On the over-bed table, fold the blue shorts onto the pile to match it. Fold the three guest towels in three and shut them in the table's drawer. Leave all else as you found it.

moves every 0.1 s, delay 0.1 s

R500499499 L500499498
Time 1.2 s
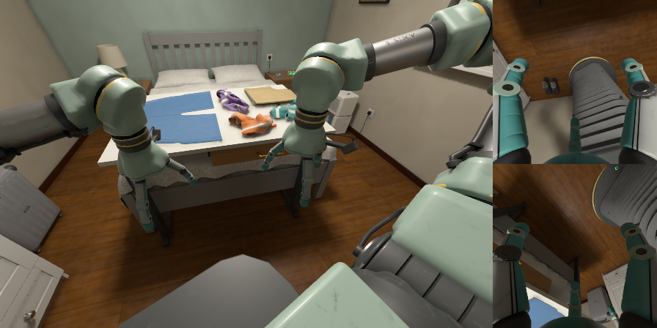C541 R534578333500600500417500445142t500418647i571541647m429541647e600499315 L450584321500600500583500555142t500582647i571459647m429459647e401532272 E467541

R500497499 L500497498
R500493499e498495502 L500494498e501495501
R500487498e498489502 L500488499e501490501
R500481498e498482502 L500481499e501483501
R500476498e498477502 L500476499e501478501
R500471498e498473501 L500471498e501473500
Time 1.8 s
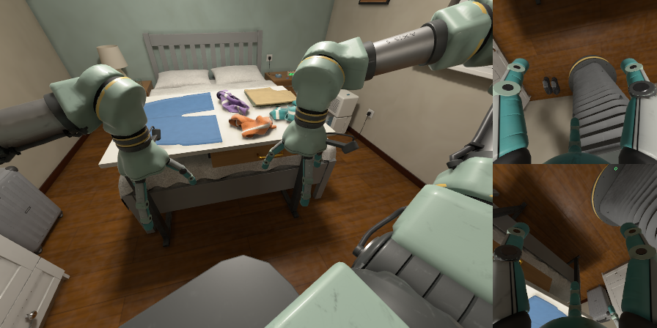C541 R534578333500600500417500445142t500418647i571541647m429541647e600499315 L451584321500600500583500555142t500582647i571459647m429459647e401531272 E467541

R500466499e498470499 L500466498e501470500
R500468499e498472500 L499468498e501471500
R500471499e498474501 L499471499e501474501
R499474498e498475502 L499474499e501476501
R499475498e498475502 L500475499e501477501
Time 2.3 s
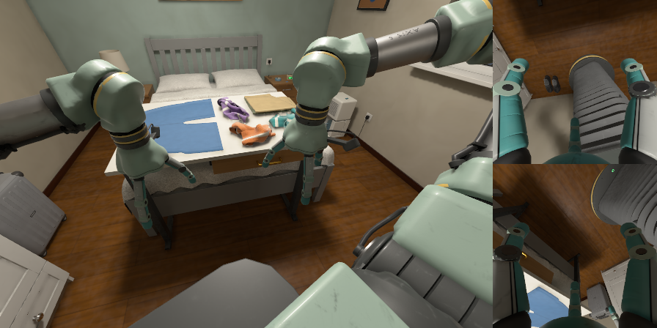C541 R534576333500600500417500445142t500418647i571541647m429541647e600499314 L450582321500600500583500555142t500582647i571459647m429459647e401530271 E467541

R499474498e498475502 L500474498e501476501
R500474498e498475502 L500475498e501476501
R500473499e498475502 L500473498e501475501
R500474499e498475502 L500474498e501476501
R500473499e498475502 L500473499e501476501
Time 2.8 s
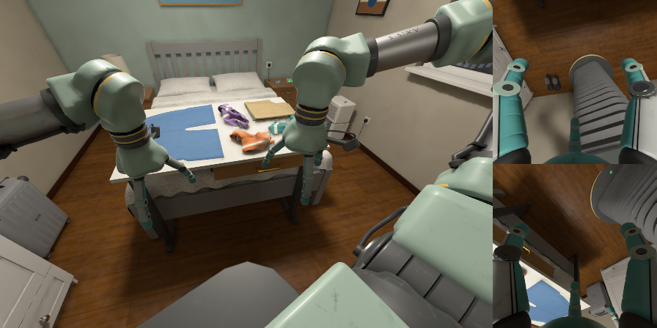C541 R534576332500600500417500445142t500418647i571541647m429541647e600498314 L451582321500600500583500555142t500582647i571459647m429459647e401530271 E467541

R500474498e498475502 L500475499e501476501
R500474498e498475502 L500475499e501476501
R500474498e498475502 L499475498e500476501
R500474498e498475502 L499474498e500476501
R500473498e498474502 L499473498e500475501
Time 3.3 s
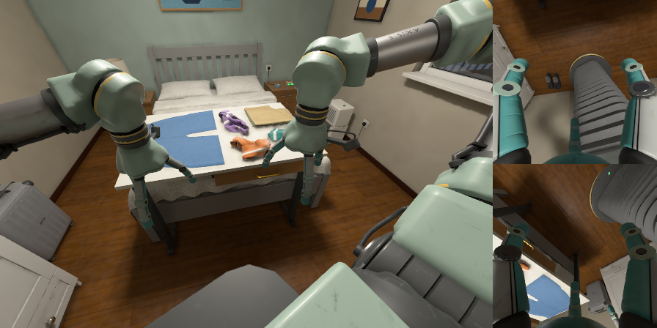C541 R534576333500600500417500445142t500418647i571541647m429541647e600498314 L451582321500600500583500555142t500582647i571459647m429459647e401530271 E467541

R500473498e498474502 L500472498e501474501
R500473499e498474502 L500472498e501474501
R500474499e498475503 L500474498e501476501
R499476499e498475504 L500476498e500478501
R499479498e497476505 L500480498e500480502
